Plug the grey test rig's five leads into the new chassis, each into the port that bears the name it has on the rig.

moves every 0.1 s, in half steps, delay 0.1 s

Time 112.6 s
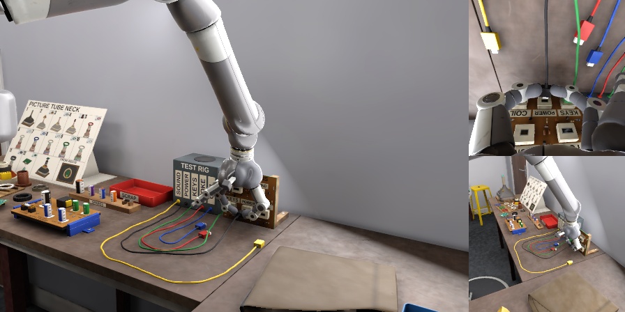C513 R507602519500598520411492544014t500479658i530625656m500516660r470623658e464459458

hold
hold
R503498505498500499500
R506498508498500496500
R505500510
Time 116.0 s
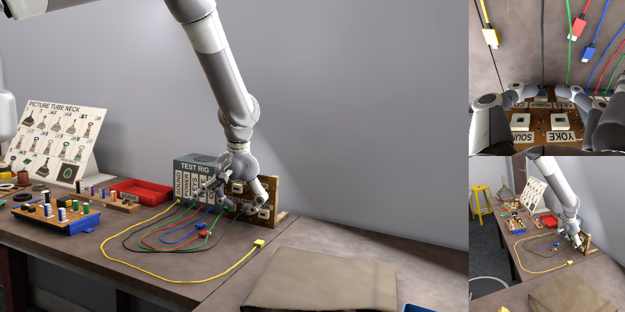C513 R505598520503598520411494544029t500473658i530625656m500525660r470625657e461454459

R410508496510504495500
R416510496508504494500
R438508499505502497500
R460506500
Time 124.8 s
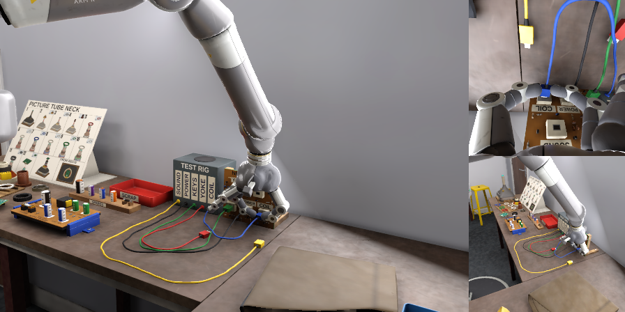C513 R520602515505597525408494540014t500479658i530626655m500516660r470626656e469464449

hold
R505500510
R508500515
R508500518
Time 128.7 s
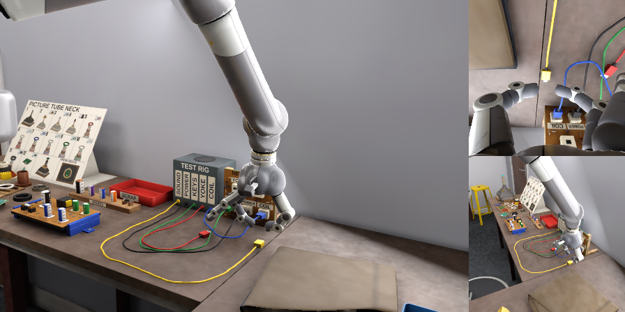C513 R520600494501599512409496542028t500473658i530625657m500525660r470625657e469457445

hold
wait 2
R498514493
R493530486500498500500
R493544486
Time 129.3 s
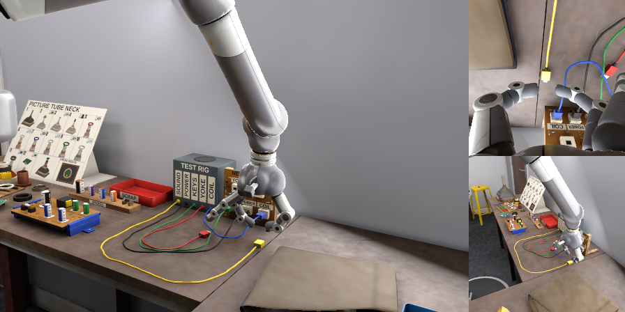C513 R520600494501599512409496542028t500473658i530625657m500525660r470625657e469457445

R494550489500498500500
R497540492500498500500
R500522497
R500508500
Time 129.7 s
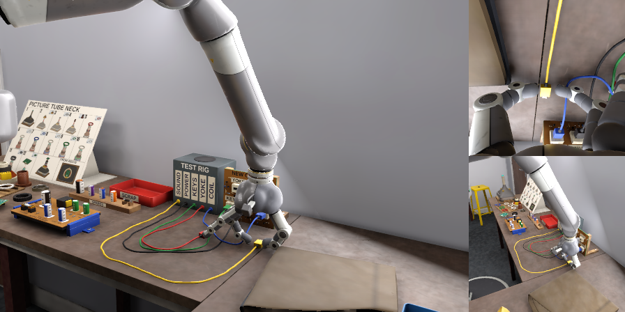C513 R518611491501599512409496541028t500473658i530625657m500525660r470625657e471464444

hold
hold
Rt500504500m500495500
hold
Rt500504500m500495500
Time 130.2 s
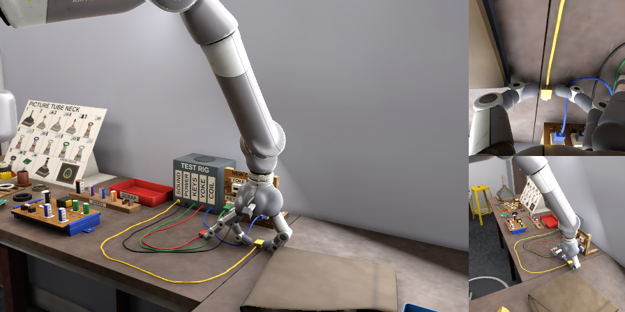C513 R518612491501599512409496541026t500474658i530625657m500524660r470625657e471465444

R500502500t500503500m500495500
Rt500503500m500495500
Rt500499501m500499500
Rt500505497i500497503m500489494r500498502
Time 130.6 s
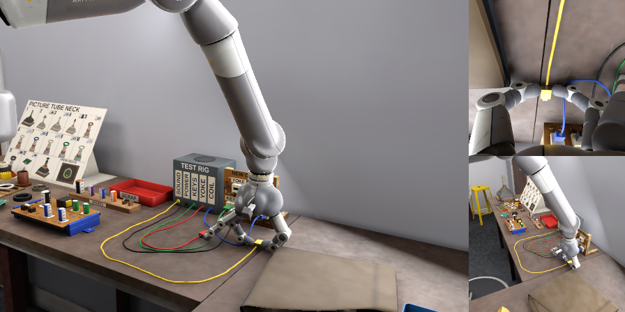C513 R518612491501599512409496541017t500478658i530625657m500518661r470625657e471465444

Rt500513493i500493506m500478487r500494505
Rt500518489i500493506m500471480r500492507
Rt500518490i500492506m500472482r500493506
Ri500492506r500492506
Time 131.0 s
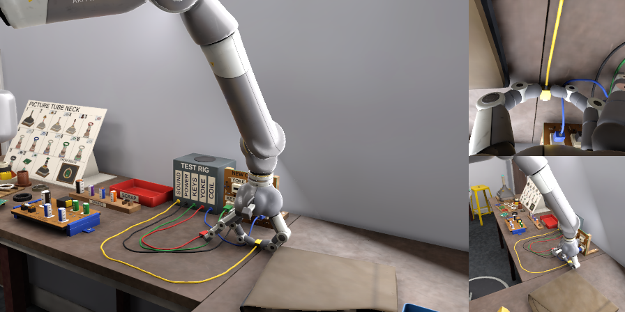C513 R518612491501599512409496541013t500479657i530622659m500516659r470621661e471465444

Ri500492506r500491507
Rt500518490i500492506m500471481r500492506
Rr500492505
R503496500i500492506r500495503
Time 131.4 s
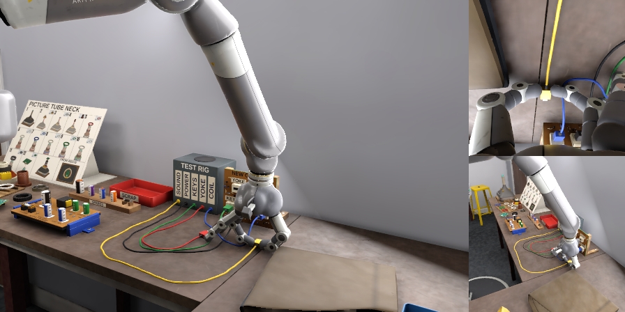C513 R518612491500599512409495541013t500479657i530620661m500516659r470614666e471465444

R504484498
R503462500i500492506r500495503
R500436500i500492505r500494503e482444503
R499422504498502499500i500492505e477436502
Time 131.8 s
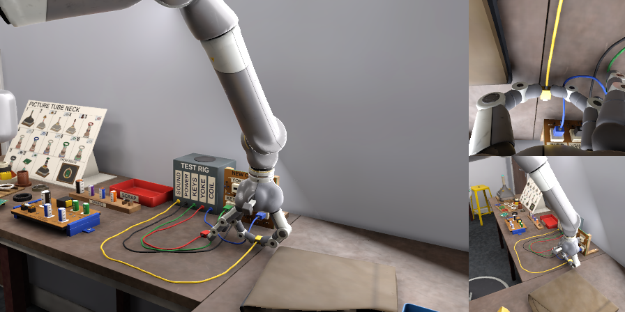C513 R518608491500599512409496541013t500480657i530612667m500516659r470607671e471461444

R497424513498504499500i500492505r500495502e476442503
R491440535500504500500i500492505r500495502e476458519
R483460562498504499500i500492504r500495502e474478541
R477478581498504499500i500495502r500495502e475496553
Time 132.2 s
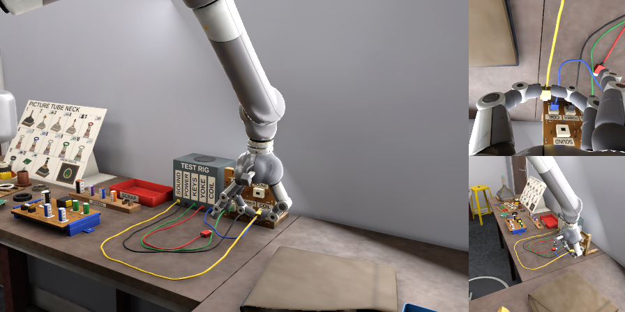C513 R518593493502599512410497543013t500480657i530604672m500516659r470600674e465449445

R482488585498504499500
R492494567i500497501
R499496544
R502498523
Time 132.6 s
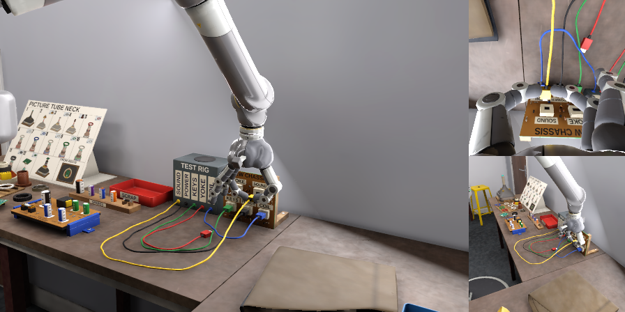C513 R514588511503599511411498545013t500480657i530597675m500516659r470595676e461450456

hold
R502500501
hold
hold
Ri500514493r500513493
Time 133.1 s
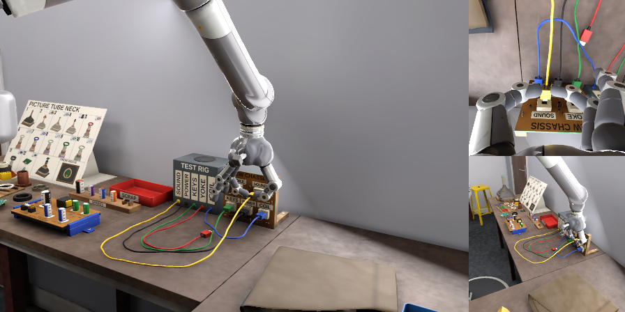C513 R514588514503599511411498545013t500480657i530595676m500516659r470595676e460451458

Ri500518490r500518490
Ri500517489r500517490
Ri500516488r500517488
Ri500514490r500513490
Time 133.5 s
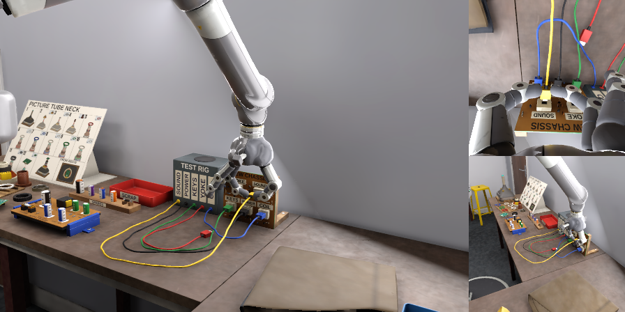C513 R514588514503599511411498545013t500480657i530613666m500516659r470612666e460451458

Ri500509493r500510493
Ri500506495r500506495
Rr500504497
hold
hold
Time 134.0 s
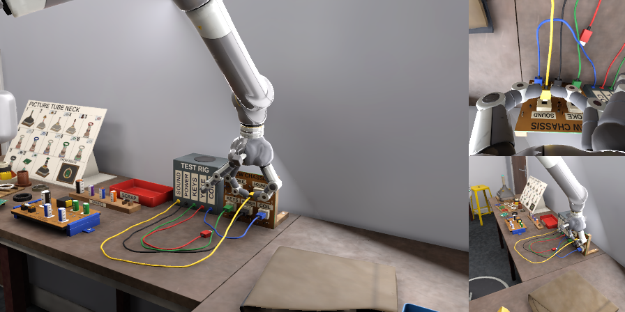C513 R514588514503599511411498545013t500480657i530626656m500516659r470626656e460451458

R503500503500502500500
R505500507503504500500
R505500507
R503500505
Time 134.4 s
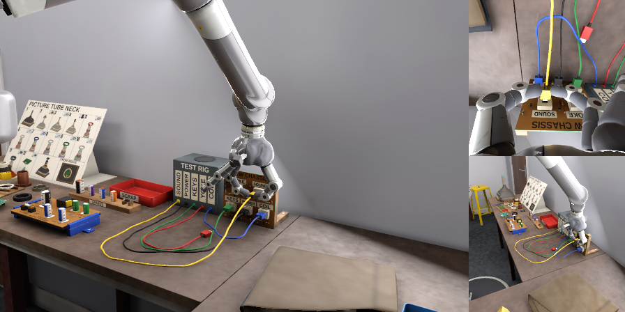C513 R515588515503599512412498547013t500480657i530626655m500516659r470627655e460451458

R503500505
R502500507
R505500507
R505500507
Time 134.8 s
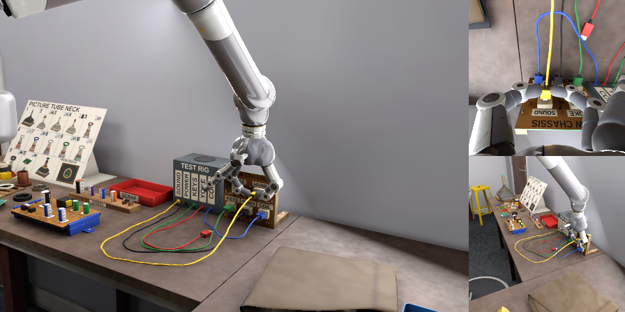C513 R516588516503599512412497547013t500480657i530626655m500516659r470627655e461452458

hold
hold
R503500508
R507500514
R510500516
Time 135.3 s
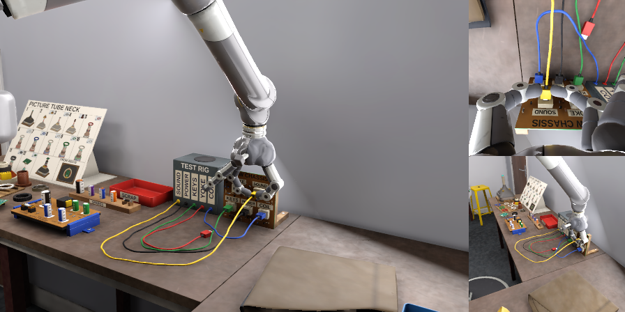C513 R516589517503599512412497547013t500480657i530626655m500516659r470627655e461453459

R510500519
R510500522
R509500521
hold
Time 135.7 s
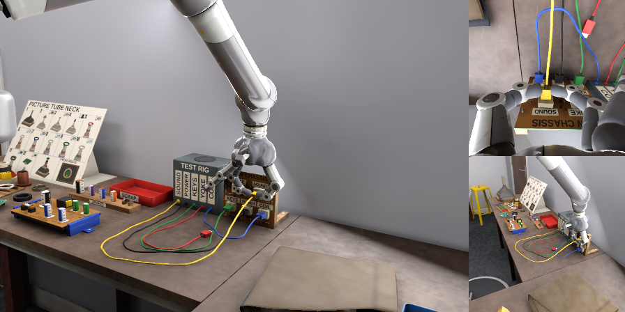C513 R517589518503599512412497547013t500480656i530626655m500516659r470627655e461454459

R504500514r500500499
Rr500504496
Rr500505495
Rr500506494
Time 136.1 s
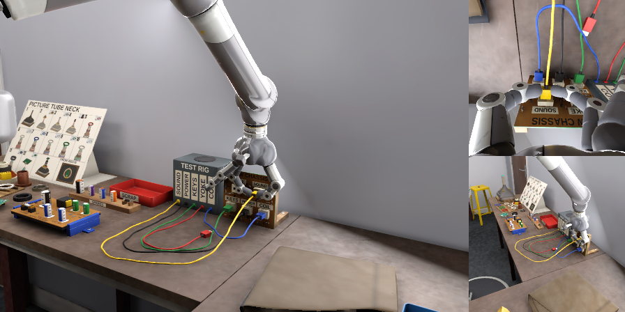C513 R517589518503599512412497547013t500480657i530626655m500516659r470627655e461455459

Rr500503496
Rt500513493m500477487
R501500508t500505498m500491496r500501500
R497500503t500499500m500500501r500501500
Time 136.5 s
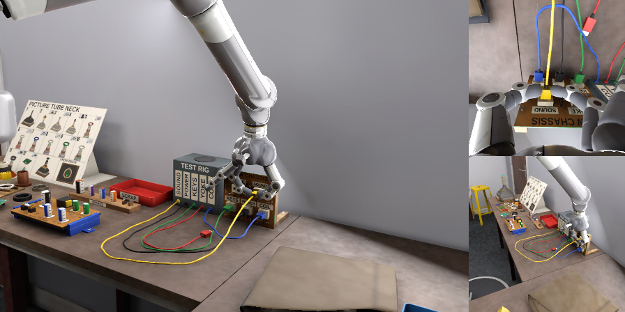C513 R517589518503599512412497547013t500480657i530626655m500516659r470629653e461455460

R499500502t500498500m500502500r500501499
R499502502t500497500m500503500
R500502500t500496500m500504500
R500500500t500494501i500499501m500506500r500497503
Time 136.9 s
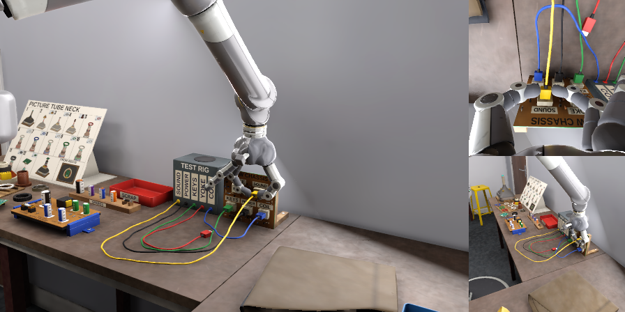C513 R517589518504599512412497547018t500477657i530626655m500518660r470630652e461454459

R495488490
R489478482t500499501r500496503
R474478478i500499501r500497503
R456486478499502502500
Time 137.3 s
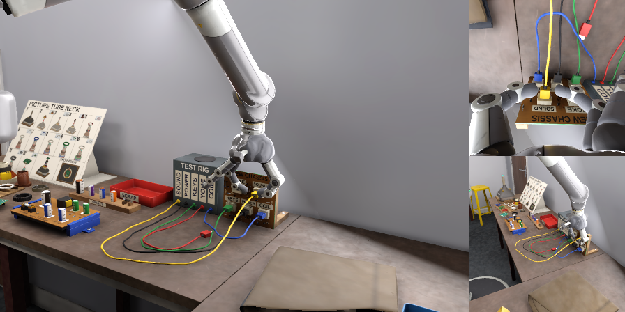C513 R515586517504599512412498547029t500472658i530625656m500524660r470626655e460451458

R430500476499506502500
R412512473499510502500
R406520471500512500500
R412526473500514500500
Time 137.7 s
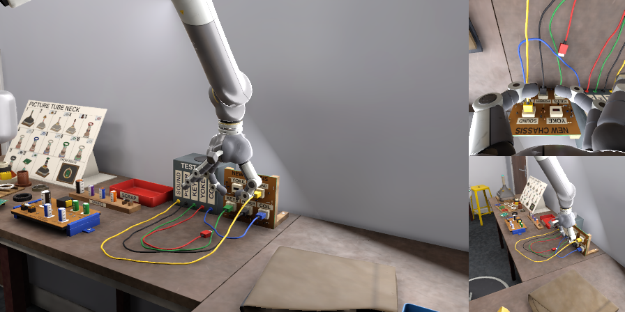C513 R498586510504599512414497552028t500473658i530625657m500524660r470625657e455441457

R433542479499512502500
R458556487500508503500
R480554493500504503500
R494540498499502502500
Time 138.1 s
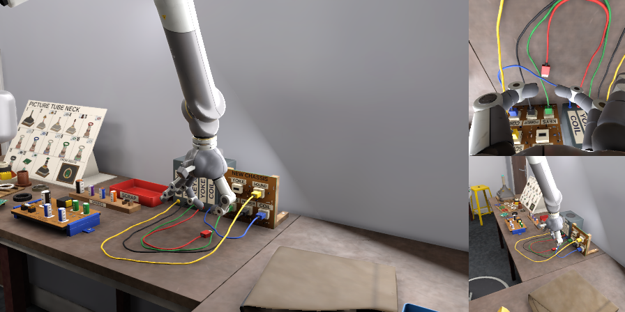C513 R485597506504599511419497558028t500473658i530625657m500524660r470625657e452440462

R499518502
hold
hold
R501500498
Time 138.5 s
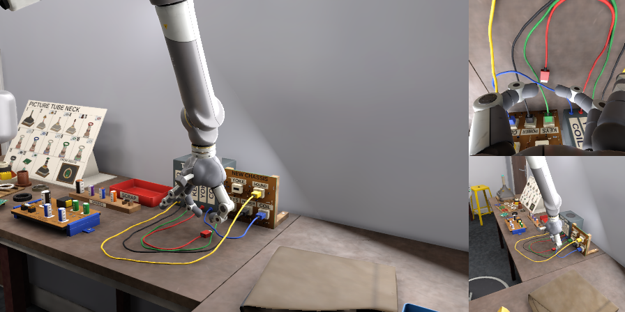C513 R485600507504599511419497559028t500473658i530625657m500524660r470625657e453444464

hold
hold
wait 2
R489510491500502500500
R479522482501504498500
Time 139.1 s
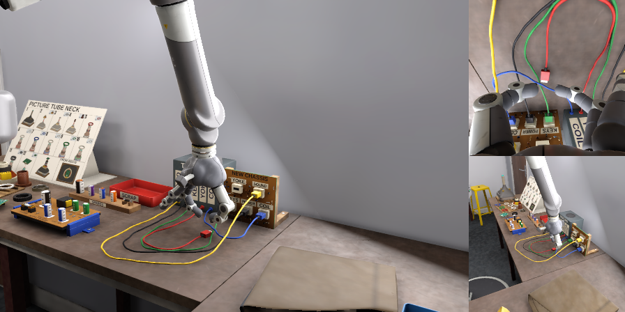C513 R485600506504599511419497559028t500473658i530625657m500524660r470625657e453444463

R475534480
R479540482500502500500
R494540492
R510534504
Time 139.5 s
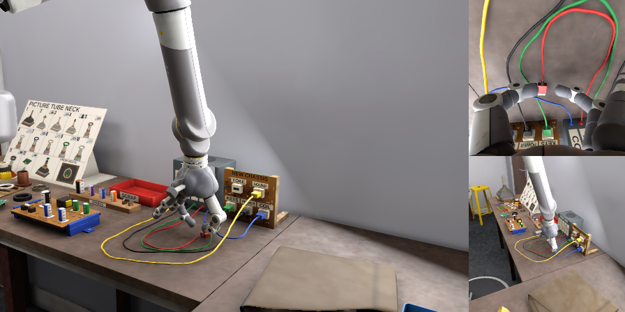C513 R480607502504599511420497561028t500473658i530625657m500524660r470625657e454447465

R516520509
R515508507
R510502506
hold
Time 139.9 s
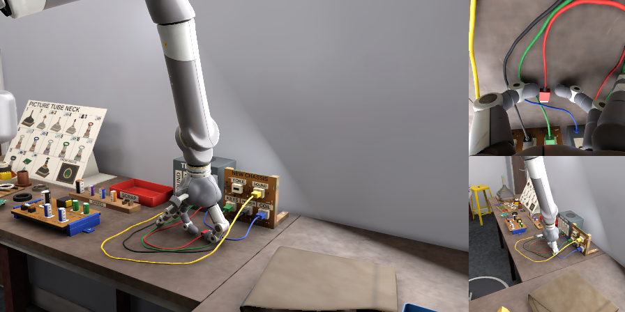C513 R483612503504599511421497561027t500474657i530625657m500524660r470625657e456452466

Rt500499501
hold
Rt500498501
hold
hold
Rt500498502
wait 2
R505500504503498503500
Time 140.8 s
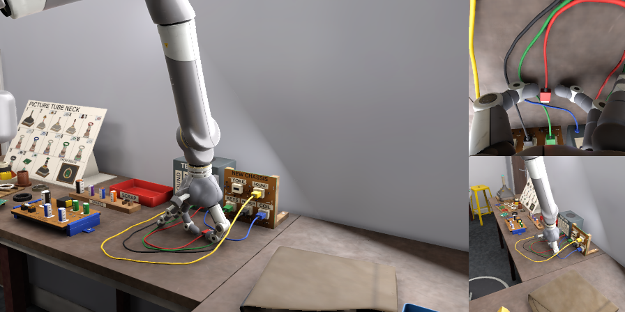C513 R483612504505599511421497561027t500474657i530625657m500524660r470625657e456452466

R506500508503494505500
R508502507t500498502
R505502507
hold
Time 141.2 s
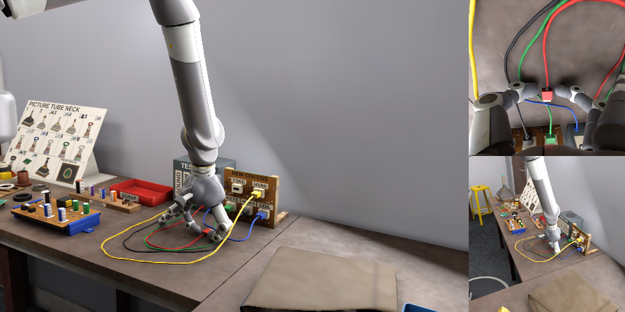C513 R484612505502599512419495559027t500473658i530625657m500524660r470625657e458453464

hold
R502504501
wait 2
R500498503
R498492506500498500500
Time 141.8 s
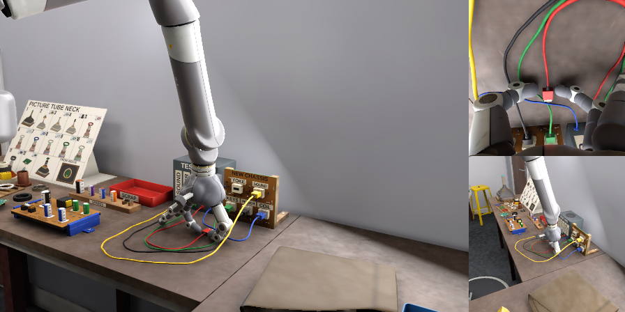C513 R485611505502599512419495559028t500473658i530625657m500524660r470625657e458453464

R498494509500492497500t500499500
R498498509500486497500
R499506507498490499500t500501499
R502510501
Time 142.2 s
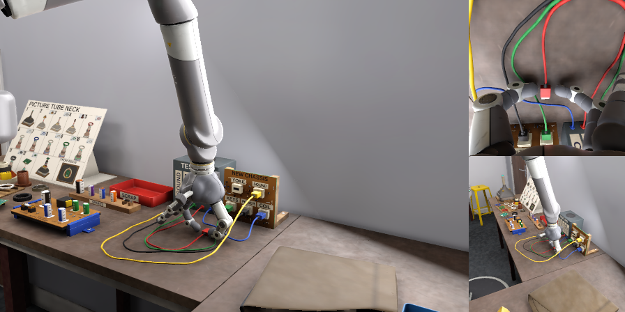C513 R484611507503599512416496554029t500472659i530625657m500524660r470625657e457452465

hold
Rt500501499
hold
R497504500t500501500
hold
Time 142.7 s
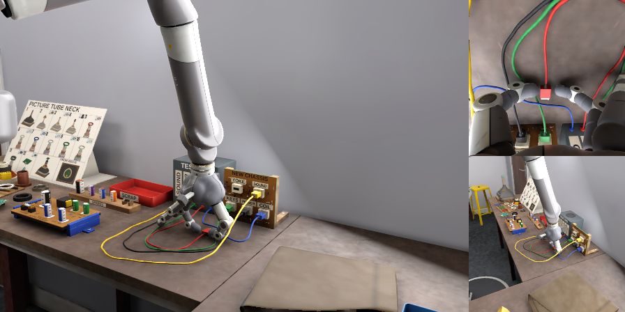C513 R485612507503599511415497553028t500473657i530625657m500524660r470625657e457453466

hold
Rt500504500m500496500
Rt500505500m500495500
hold
Rt500504500m500495500
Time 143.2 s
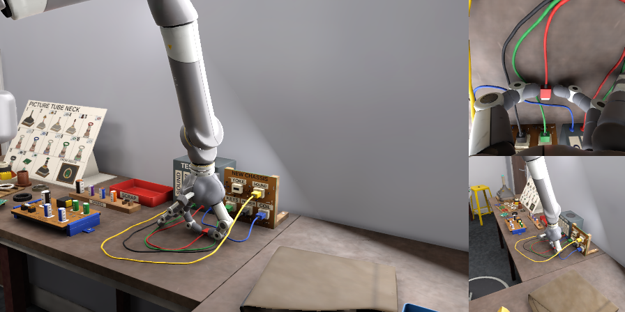C513 R485612507504599511415497553022t500476657i530625657m500521660r470625657e457453466

Rm500495500
Rt500503500m500495500
Rt500503499i500499501m500495498
Rt500510495i500495504m500483491r500496503
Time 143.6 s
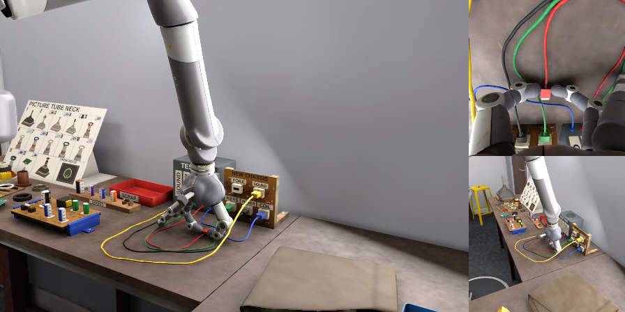C513 R485612507504599511415497553017t500477658i530625657m500517660r470625657e457453466

Rt500517491i500493506m500474483r500493506
Rt500519489i500493506m500472480r500493506
Rt500519490i500492506m500472481r500492506
Ri500492506r500492506
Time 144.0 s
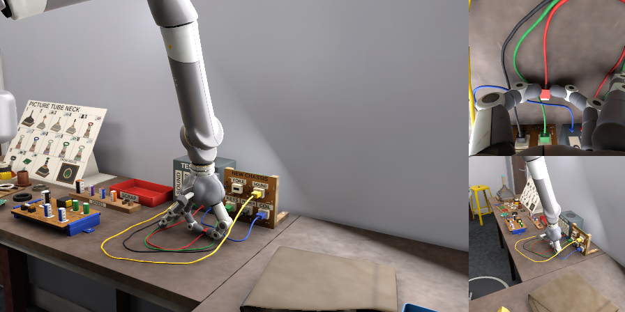C513 R484612507503599511415497553013t500479657i530619662m500515659r470618663e457453466

Rt500519490i500492506r500492506
Ri500492506r500492505
R501502498m500471481r500493505
R500492494
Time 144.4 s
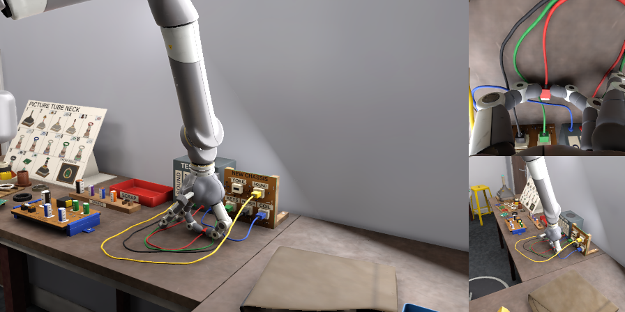C513 R484612507503599512415496553013t500479657i530616665m500515660r470608670e457453465

R498478490i500492505r500496502
R498454490i500492505r500501499
R502430494500498500500t500519489i500493504r500502499e480442483
R512422505500494500500i500493504m500470480r500498501e480442480
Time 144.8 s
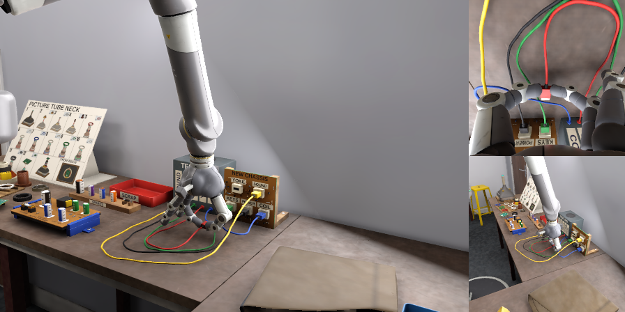C513 R484604505503599512415496553013t500479657i530607671m500516660r470606672e456448463

R523428520498492499500i500494503r500497502
R540448540498490499500i500495502r500499500
R551468555498488499500i500496502r500499500
R552482559500492500500i500496502
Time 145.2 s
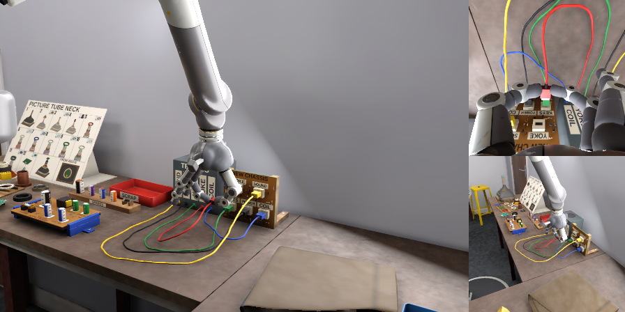C513 R491590511503599512412497547013t500479657i530599674m500516660r470604672e453439460

R549488556500494500500i500496502r500496502
R534494540i500497501r500495502
R519498527
R507500514r500496502
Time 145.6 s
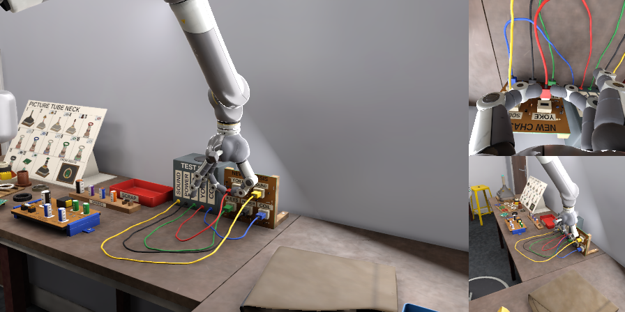C513 R499588521502599511410497543013t500479657i530595676m500516660r470600674e455446463

Rr500496502
R500500500501500498500
hold
hold
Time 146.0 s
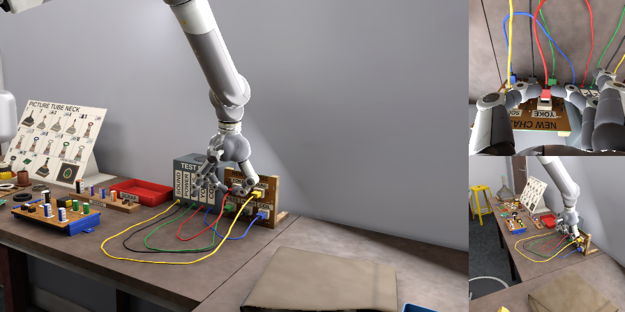C513 R500588523503599512410498543013t500479657i530594676m500516660r470595676e455447464

Ri500508496r500508496
Ri500518490r500518490
Ri500518490r500518490
Ri500517489r500517489
Ri500516488r500514489
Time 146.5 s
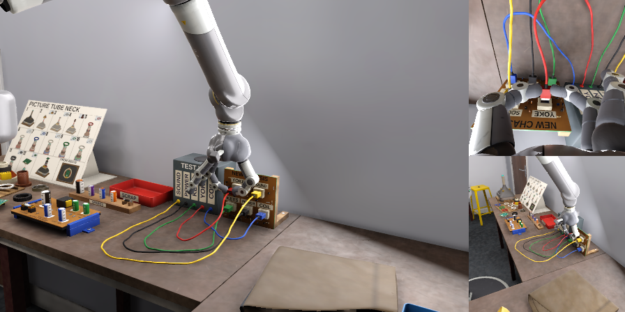C513 R500588523503599512410498543013t500479657i530609668m500516660r470610668e455447463

Ri500512490
Rr500506494
Rr500506494
hold
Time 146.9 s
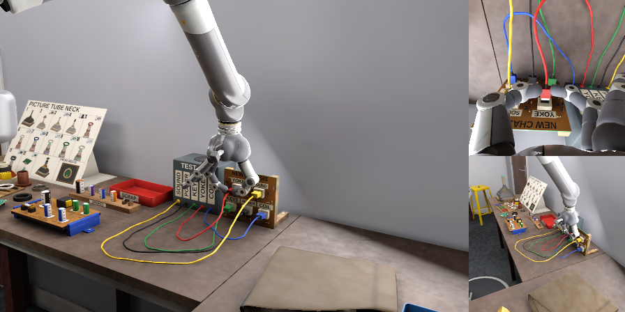C513 R500588523503599512410498543013t500479657i530624658m500516660r470621660e455447463

hold
R502500501500502500500
R503500505500502497500
R503500508
R503500508
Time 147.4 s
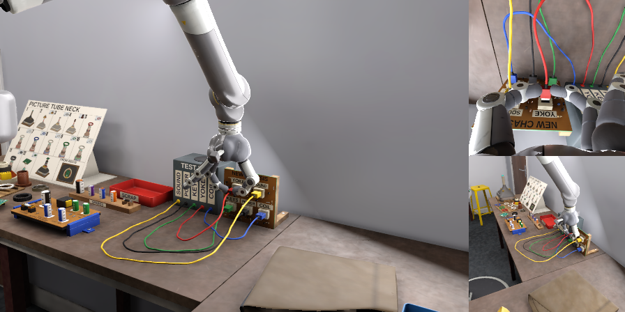C513 R501588523504599512410498544013t500479657i530623659m500516660r470622659e454447464

R503500505
R503500505
R502500507
R503500508
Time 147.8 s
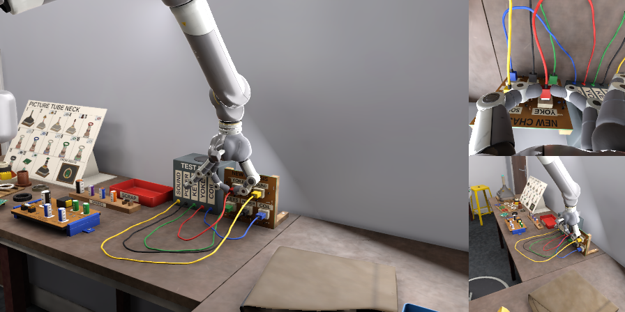C513 R501588525504599512410499544013t500480657i530623659m500516660r470622659e454448465

hold
hold
R505500510
R507500514
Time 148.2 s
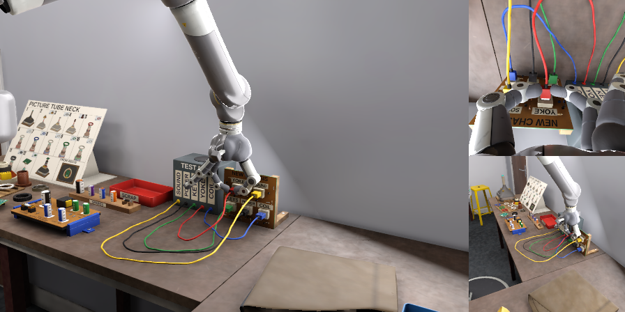C513 R501588525504599511410499544013t500480657i530623659m500516660r470622659e454448465

R508500518
R510500519
R509500521
R509500521
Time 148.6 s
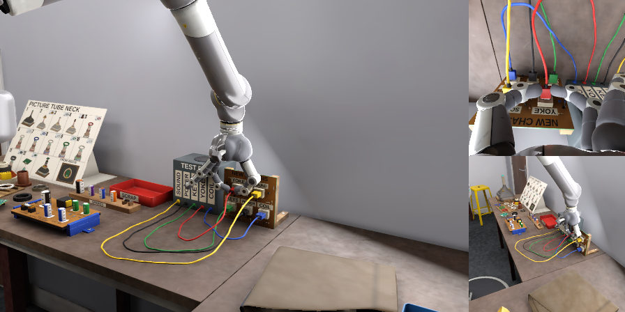C513 R502589526504599511411499545013t500480657i530623659m500516660r470622659e455449466

R505500518
R504500517
hold
hold
